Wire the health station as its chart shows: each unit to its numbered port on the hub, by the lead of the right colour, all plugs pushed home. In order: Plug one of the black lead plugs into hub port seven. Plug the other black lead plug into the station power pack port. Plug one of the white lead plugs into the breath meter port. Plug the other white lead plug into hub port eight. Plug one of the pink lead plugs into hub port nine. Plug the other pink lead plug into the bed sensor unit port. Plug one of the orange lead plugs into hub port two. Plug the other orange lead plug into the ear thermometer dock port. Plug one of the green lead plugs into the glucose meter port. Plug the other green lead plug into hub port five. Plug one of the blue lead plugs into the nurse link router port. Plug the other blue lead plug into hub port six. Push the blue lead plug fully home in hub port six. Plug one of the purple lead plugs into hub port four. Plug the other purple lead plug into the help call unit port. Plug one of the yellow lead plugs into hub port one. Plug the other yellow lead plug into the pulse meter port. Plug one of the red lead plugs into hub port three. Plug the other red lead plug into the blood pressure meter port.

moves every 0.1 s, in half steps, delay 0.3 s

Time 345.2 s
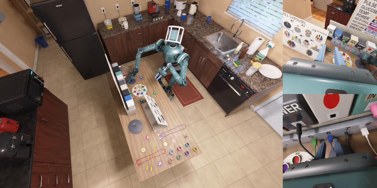C558 R423853535437574475462500593027e471789618 L520790484429542443438500578027e605819485

R550400540497494507500e496442563
R547400546495490510500e498448574 L501500502
R543402556492486517500e502452585
R540406562489484521500e506462595
R540408567487482522500e509474604
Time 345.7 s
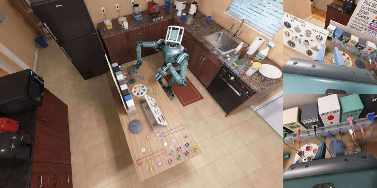C558 R437825544435569469457500590027e469771635 L520790484429542444438500578027e605819485

R539408568488482523500e514486608 L501502502
R538412566487482522500e520496607
R535420561486482520500e523506600
R525440545489486516500 L500500500500498500500
R517462527494492509500
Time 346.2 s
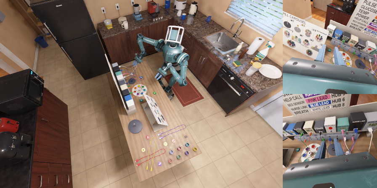C558 R448800563429550450443500582027e472765664 L520791484429542444438500578027e605819485

R507482512498496504500
R502494503 L500500500
hold
hold
B499500501
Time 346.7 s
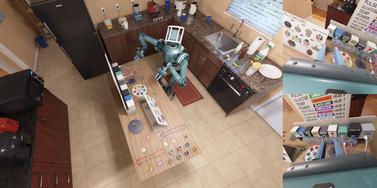C558 R452790570429541442437500577027e475767675 L520791484430542443437500578027e605819485

B494504509
B484512524
B472520539
B464525549
B461527554
B463525552
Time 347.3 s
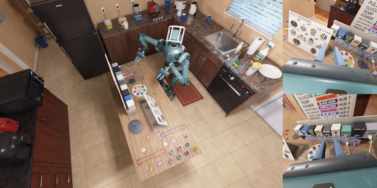C558 R462791561434541438432500573027e479767668 L536791480434542438432500573027e621819487

B469522545
B478516532
B489508516
B501503507
B512505511
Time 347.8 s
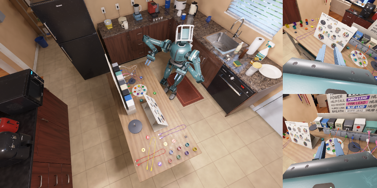C558 R496790542445541427420500560027e493767650 L584791476445542428420499560027e665819497

B521511522
B529518534
B536525544
B543530552
B548533557
